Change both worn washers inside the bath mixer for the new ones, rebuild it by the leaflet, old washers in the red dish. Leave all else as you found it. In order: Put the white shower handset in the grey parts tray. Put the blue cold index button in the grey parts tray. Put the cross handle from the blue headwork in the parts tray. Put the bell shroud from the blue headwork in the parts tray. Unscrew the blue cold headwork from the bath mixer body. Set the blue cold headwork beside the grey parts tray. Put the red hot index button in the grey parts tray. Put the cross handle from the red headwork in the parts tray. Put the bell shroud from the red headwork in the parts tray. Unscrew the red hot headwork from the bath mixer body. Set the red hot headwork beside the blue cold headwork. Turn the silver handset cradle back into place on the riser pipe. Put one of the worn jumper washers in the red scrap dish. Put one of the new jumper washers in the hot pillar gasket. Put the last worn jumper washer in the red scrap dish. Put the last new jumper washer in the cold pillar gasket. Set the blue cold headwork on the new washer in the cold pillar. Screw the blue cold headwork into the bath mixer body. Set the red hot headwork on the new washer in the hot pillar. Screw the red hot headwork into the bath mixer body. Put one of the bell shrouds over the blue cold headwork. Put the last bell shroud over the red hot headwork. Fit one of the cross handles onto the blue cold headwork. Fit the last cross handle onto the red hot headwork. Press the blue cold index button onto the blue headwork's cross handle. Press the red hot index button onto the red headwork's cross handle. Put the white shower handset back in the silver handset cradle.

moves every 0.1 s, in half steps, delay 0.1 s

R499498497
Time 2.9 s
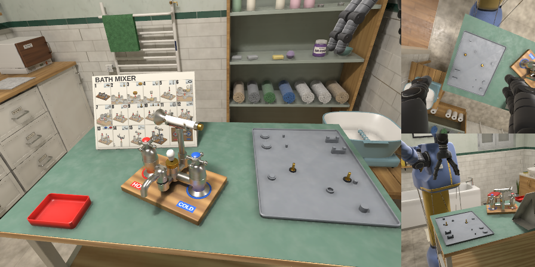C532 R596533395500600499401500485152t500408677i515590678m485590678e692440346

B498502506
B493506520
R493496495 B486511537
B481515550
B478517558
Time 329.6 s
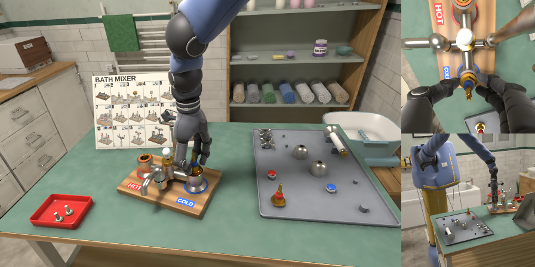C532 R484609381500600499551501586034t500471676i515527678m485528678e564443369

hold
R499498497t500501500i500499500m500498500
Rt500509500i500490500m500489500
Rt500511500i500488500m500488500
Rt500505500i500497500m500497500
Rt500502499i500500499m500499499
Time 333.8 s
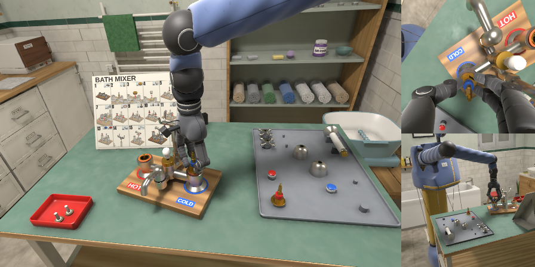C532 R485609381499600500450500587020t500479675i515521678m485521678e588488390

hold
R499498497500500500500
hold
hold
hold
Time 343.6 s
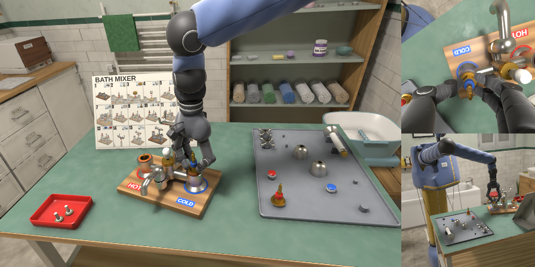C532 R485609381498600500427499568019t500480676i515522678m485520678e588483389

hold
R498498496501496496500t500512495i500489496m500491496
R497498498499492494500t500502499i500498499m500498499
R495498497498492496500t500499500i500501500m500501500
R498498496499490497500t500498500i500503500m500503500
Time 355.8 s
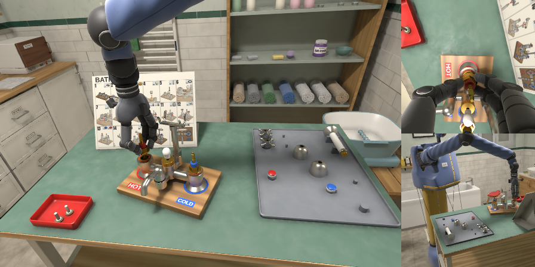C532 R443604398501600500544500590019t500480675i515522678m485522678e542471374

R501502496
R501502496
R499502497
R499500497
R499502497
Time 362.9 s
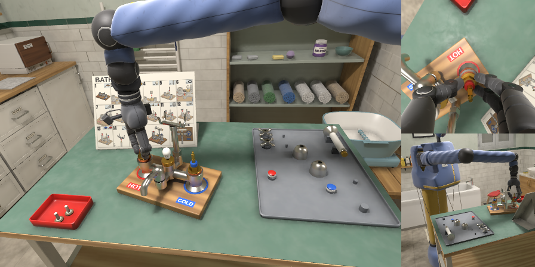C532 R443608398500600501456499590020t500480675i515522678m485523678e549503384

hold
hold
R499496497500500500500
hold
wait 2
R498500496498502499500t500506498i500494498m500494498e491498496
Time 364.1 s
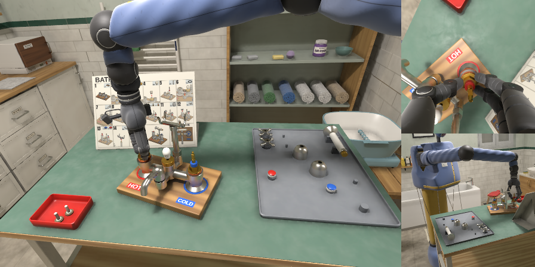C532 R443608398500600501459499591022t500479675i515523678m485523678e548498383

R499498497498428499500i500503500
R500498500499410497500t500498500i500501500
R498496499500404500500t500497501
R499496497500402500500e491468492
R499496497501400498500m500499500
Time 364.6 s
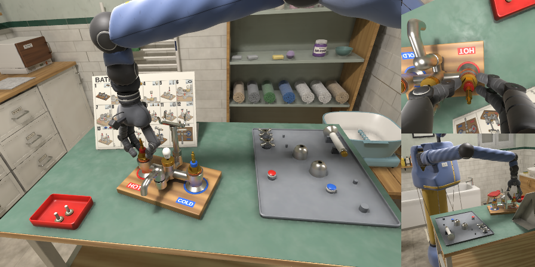C532 R443608398500600500410500544032t500474676i515527678m485528678e548494382

R498496499501398498500t500498500
R498498499500398500500
R498496499500398500500t500499500e485468487
R501496498501398498500
R499496497501398498500e481462482
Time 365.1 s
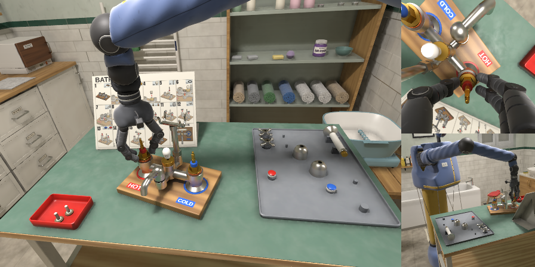C532 R443608398500600500413500451034t500471676i515527678m485527678e545483379

R497496498500398500500
R498496499500398500500
R499498497501396498500e476468479
R498496499501394498500
R498496499501394498500e473460472
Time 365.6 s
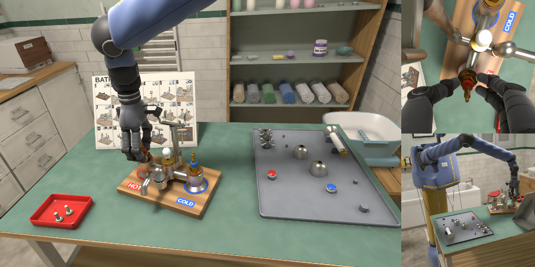C532 R443608398500600500492500400034t500471676i515527678m485527678e540472374

R499496497500394500500
R498494496500392500500
R499496497500392500500e469464467
R499496497501392498500
R499496497501392498500
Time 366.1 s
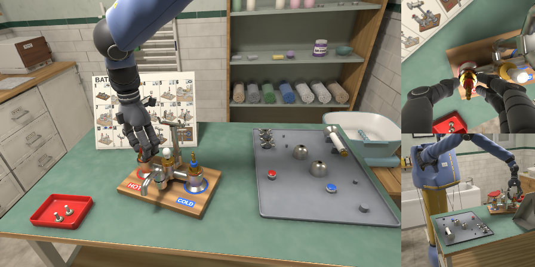C532 R443608399500600500574500433034t500471676i515527678m485527678e533460365

R498496496500394500500
R498496499500400500500
R501498498500406500500e487498491
R499498497500406500500e499508504
R501498498500406500500e503510507
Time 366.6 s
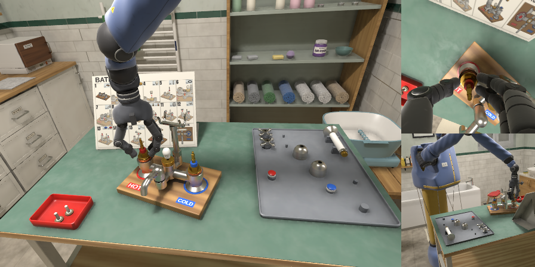C532 R443608398501600500594499533034t500471676i515527678m485527678e527453357

R498498499501420498500e502516508
R499498497501440498500e507520515
R499498497500464500500
R498496496500486500500e502512508
R498496496
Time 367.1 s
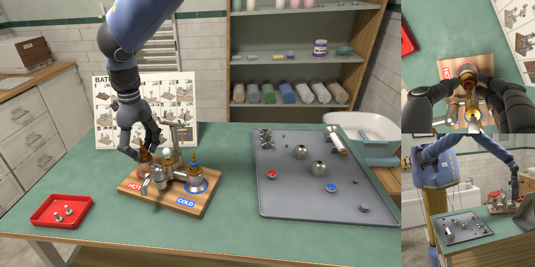C532 R443608399500600500555500584034t500471676i515527678m485527678e528454359

R499498497
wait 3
R501498498
hold
hold
Ri500499500m500499500
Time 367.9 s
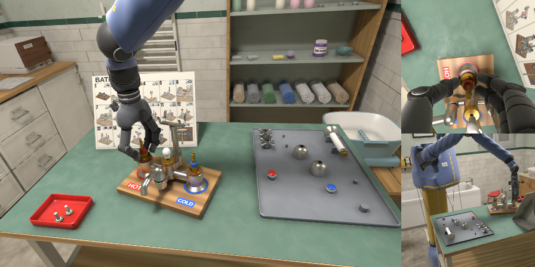C532 R443608399500600500554500584034t500471676i515527678m485527678e529454360

Rt500509500i500491500m500490500
Rt500511500i500488500m500488500
Rt500508500i500493500m500497500
Rt500502499i500499499m500498499
Rt500507496i500495497m500494497
Rt500512495i500491496m500490496
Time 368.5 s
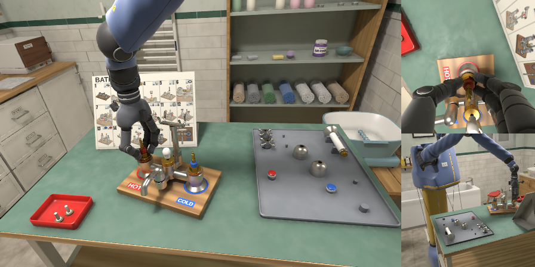C532 R443608399500600500554500584021t500478677i515521678m485521678e529454360

R499498497500512500500e508518513
R499498497500530500500t500513495i500490496m500489496
R501498498499558502500
R501498496501588503500
R502498497499604502500
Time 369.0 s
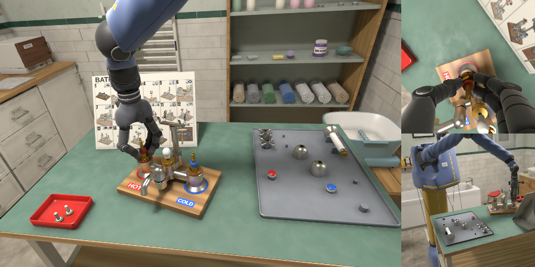C532 R443608399500600500578500562020t500478676i515520678m485520678e532458363

R501498496499608502500
R501498496499610502500
R501498496499610502500
R501500496499608502500
R499500497500604500500e511546520
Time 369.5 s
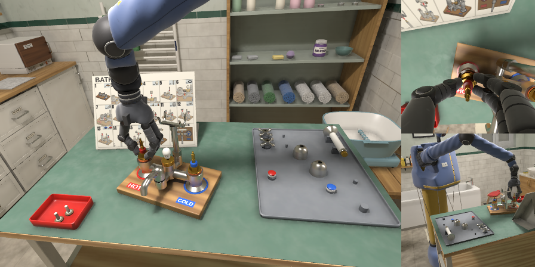C532 R443608399500600500594500465020t500478676i515520677m485520678e540469373

R499500497500604500500
R499500497502604501500
R499500497501604503500
R501500498501604503500e510548517
R499500497500602500500
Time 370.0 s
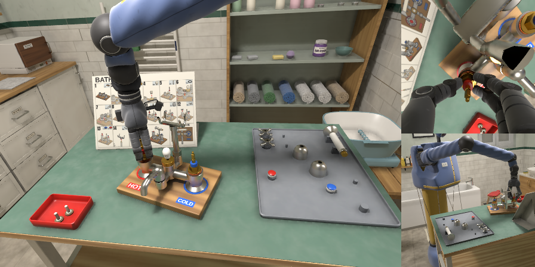C532 R443608399500600500523500403020t500477676i515520677m485520678e545481378

R499500497500600500500
R499500497502600501500e503540509
R501500498502598501500
R501500498502598501500
R501500498500598500500
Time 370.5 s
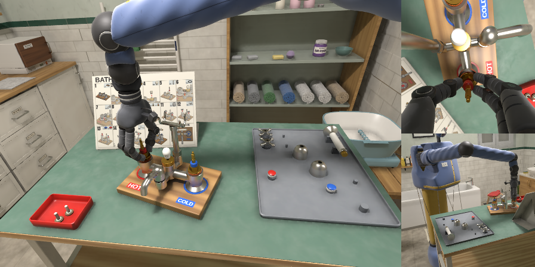C532 R443608399499600500434499425020t500478676i515520677m485521678e548491382

R501500498501598498500e496534502
R499500497501600498500
R499500497501600498500
R501500498501598498500e493528500
R501500498500598500500
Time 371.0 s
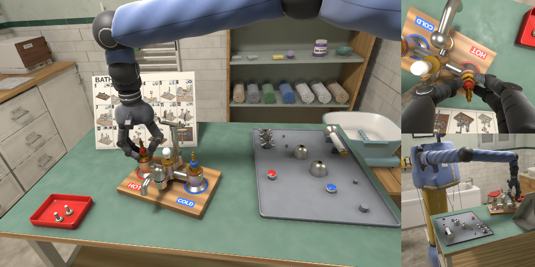C532 R443608399500600500400500509020t500479676i515521678m485521678e549501384

R501502498500598500500
R501500498501596498500
R501500498501592498500e488514496
R501500498500574500500e491486496
R501500498500552500500e487470494
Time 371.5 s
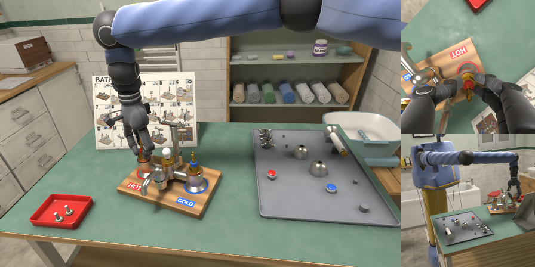C532 R443608399499600501444499583020t500479676i515521678m485521678e550507384

R503500499498528499500
Re491494496
hold
hold
R499498497500500500500
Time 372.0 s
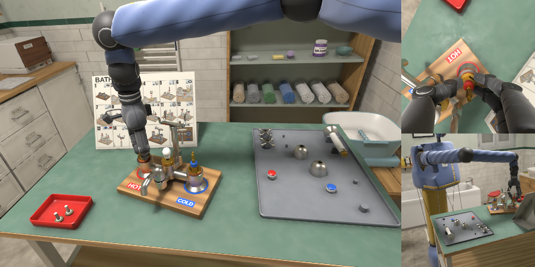C532 R443608399499600500460500592020t500479676i515521678m485521678e549502384

hold
hold
hold
R499498497500500500500
hold
hold
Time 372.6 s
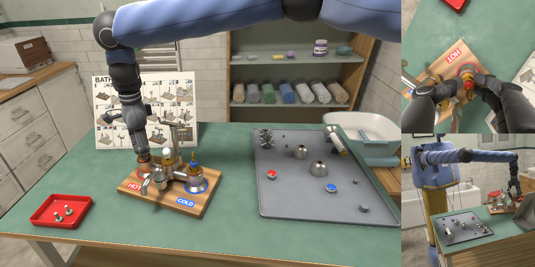C532 R443608399499600500461499592020t500479676i515521678m485521678e550502384

hold
R499498497500500500500
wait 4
R501498498t500507498i500494498m500494498
R501500498499502497500t500501500i500499500m500499500e487486494
R501500498499500497500t500499500i500501500m500501500e486480493
R501500498499492497500t500497500i500503500m500503500e487488494
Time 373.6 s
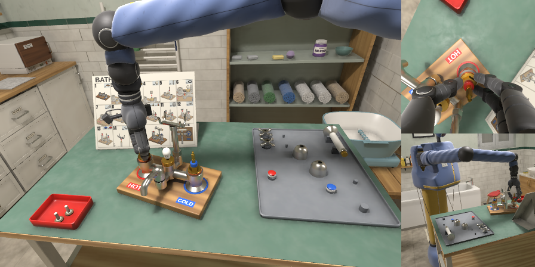C532 R443608398500600500461499592021t500478676i515521678m485521678e549500383

R501500498500474500500t500496500i500504500m500504500e494502498
R500498500500454500500t500496500i500504500m500505500
R501498498501430498500t500496500i500503500
R499496497501410498500
R496496495500402500500i500501500m500502500e488474492
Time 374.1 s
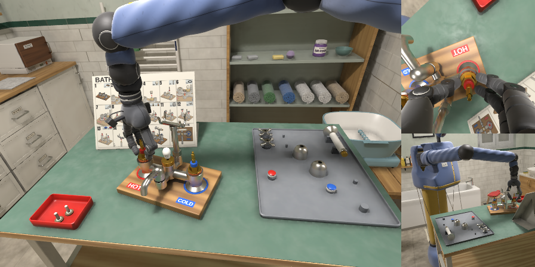C532 R444609399500600500426500567031t500473676i515526678m485526678e548497383

R498496496500400500500i500501500
R499496497501400498500
R498496499501398498500t500499501i500501500e482468487
R497496498501398498500
R499496497500400500500e485466487
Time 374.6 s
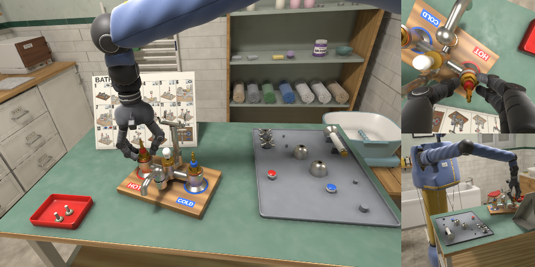C532 R443609399500600500401500488033t500472676i515527678m485528678e546488380

R499498497500400500500
R499496497501398498500
R499496497501398498500e479464481
R497496498500396500500
R498496496500394500500
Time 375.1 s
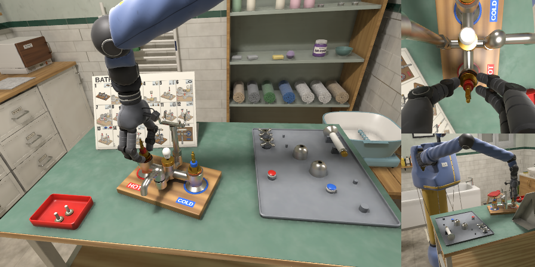C532 R443609399500600500462500407034t500471677i515527678m485528678e543477376

R499496497501394498500e474462475
R499496497501394498500
R499496497501394498500
R499496497500394500500e472466471
R499496497500394500500
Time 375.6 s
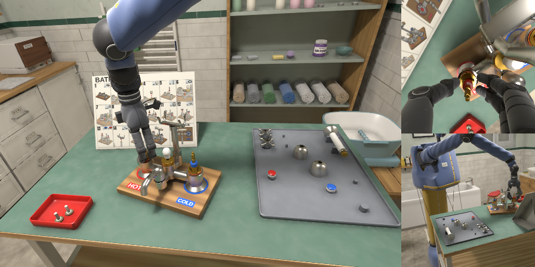C532 R443609399500600500559500419034t500471677i515527678m485528678e537465369

R499496497501394498500
R498496499501394498500
R498496496500396500500
R499496497500402500500
R501498498500406500500e483494486
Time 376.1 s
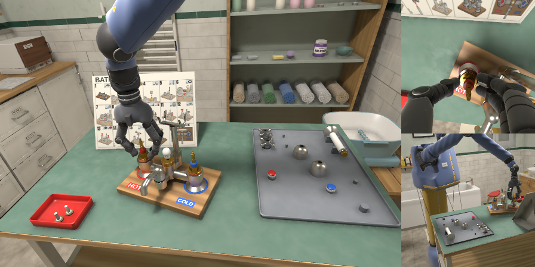C532 R443608399500600500600500505034t500471677i515527678m485528678e529455360

R498496499500408500500e494504498
R499498497500410500500e498510506
R499498497501424498500e503514509
R499498497501444498500e509520516
R499498497500468500500
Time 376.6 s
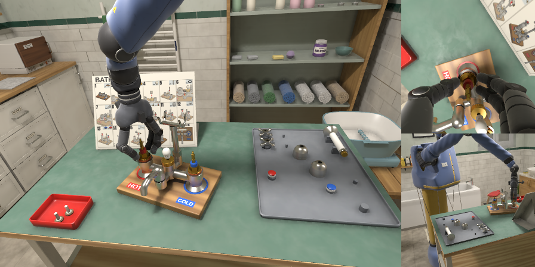C532 R443608399500600500566500575034t500471677i515527678m485528678e528453358

hold
hold
hold
hold
Rt500507500i500494500m500493500
Rt500512500i500488500m500488500
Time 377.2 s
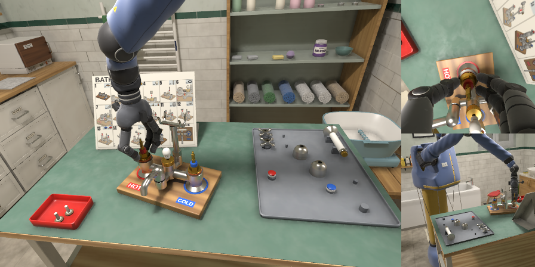C532 R443608399500600500559500581034t500471677i515527678m485528678e529454360

Rm500488500
Rt500503498i500499499m500499499
Rt500506496i500497497m500497497
Rt500512494i500494496m500493496
R499498497500506500500i500492497e505518513
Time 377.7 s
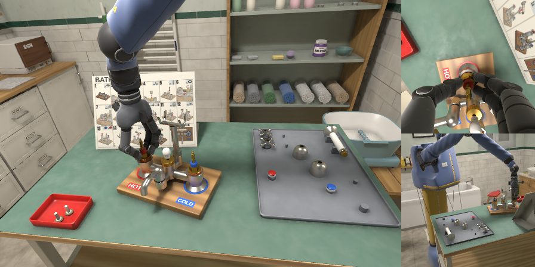C532 R443609399500600500559500581021t500478676i515521677m485521678e529454360

R499496497500524500500t500513495i500491497m500491497e513528524
R501496498500550500500
R501498498502578501500
R501498498501598503500
R501498498499606502500
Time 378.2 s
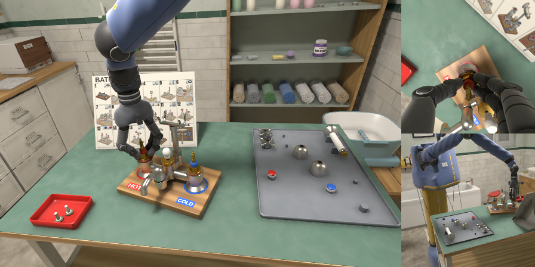C532 R443609399500600501589500546020t500478676i515521677m485521678e533459365

R501498498499608502500
R499498497499608502500
R501498496499608502500e516550526
R501498496499608502500
R502498497500606500500
